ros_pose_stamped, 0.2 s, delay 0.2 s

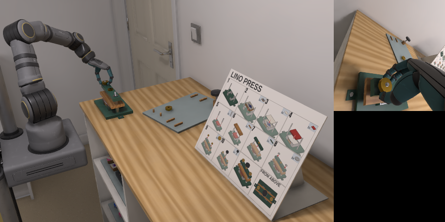R 366 264 1049, 0 0 -100, 78 -63 0, 25, tips 9 20 104, 22 58 106, 4 58 106. Base. Camera -3 -1328 1652, 34 83 -43, 91 -41 -7
pose: {position: {x: 0.3663, y: 0.2643, z: 1.0487}, orientation: {x: 0.903, y: 0.431, z: 0.000, w: 0.001}}
gripper: {position: 0.0253}
thumb: {thumb_x: 0.0086, thumb_y: 0.0203, thumb_z: 0.1041}
index: {index_x: 0.0219, index_y: 0.0581, index_z: 0.1060}
middle: {middle_x: 0.0037, middle_y: 0.0584, middle_z: 0.1060}
base: {forward: 0.0000, left: 0.0000, turn_left: 0.000}

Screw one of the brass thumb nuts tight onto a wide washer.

pose: {position: {x: 0.3656, y: 0.2650, z: 1.0489}, orientation: {x: 0.903, y: 0.431, z: -0.001, w: -0.001}}
gripper: {position: 0.0441}
thumb: {thumb_x: 0.0122, thumb_y: 0.0116, thumb_z: 0.1040}
index: {index_x: 0.0207, index_y: 0.0687, index_z: 0.1050}
middle: {middle_x: 0.0047, middle_y: 0.0673, middle_z: 0.1047}
